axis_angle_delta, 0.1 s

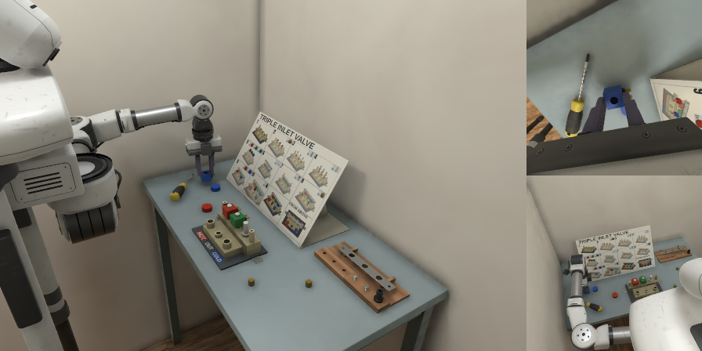R 636 332 52, 0 0 -100, 99 -17 0, 31. Base. Camera 208 -750 646, 46 75 -47, 86 -51 1

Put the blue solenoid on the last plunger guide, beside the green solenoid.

position: -0.5 -4.1 1.8; rotation: 0.03 -0.01 1.00 1.4; gripper: 2.4
base: 0.0 0.0 0.0
